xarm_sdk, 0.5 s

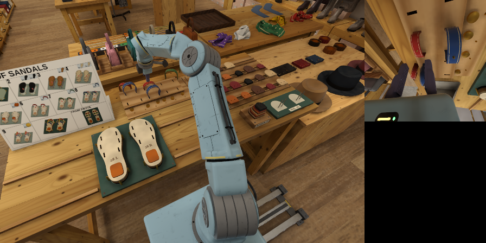R 749 -6 86, 17 1 -99, -99 -2 -17, 36. Base. Camera 10 151 626, 58 -28 -77, -43 -90 0
arm.set_servo_cartesian([748.9, -6.0, 85.9, -170.2, 0.5, -88.6])
arm.set_gripper_position(422)
base.move(0.0, 0.0, 0.0)

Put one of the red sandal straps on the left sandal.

arm.set_servo_cartesian([756.1, -13.0, 67.2, -170.3, 0.7, -89.7])
base.move(0.1, -0.1, 0.0)
